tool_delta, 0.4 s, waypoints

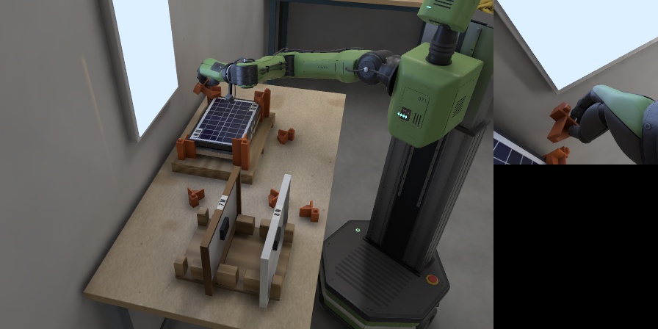R -141 743 1340, -23 75 62, -82 -50 29, 3, tips 15 37 124, 24 55 125, 6 54 125, -10 44 55. Base. Camera 972, 0 64 77, 100 0 0

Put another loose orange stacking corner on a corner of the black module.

R538524454519521489497t501512496i499495498m499494497r500500500
